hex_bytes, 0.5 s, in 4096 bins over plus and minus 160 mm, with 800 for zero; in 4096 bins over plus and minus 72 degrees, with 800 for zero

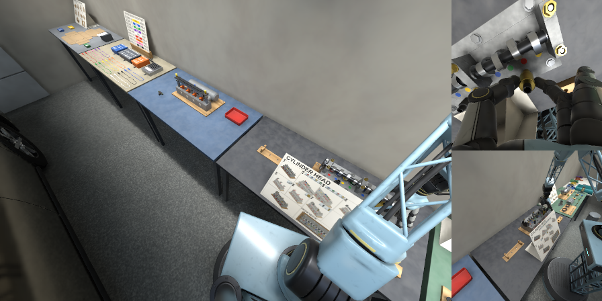R 756 782 232, -1 100 -4, 32 -4 -95, 24, tips 0 -25 175, 30 105 172, 0 23 178, -30 105 172. Base. Camera 937, 0 82 57, 100 0 0

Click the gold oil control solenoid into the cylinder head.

8087F78F5800800800F04800800800800800800800800800800800800800800800
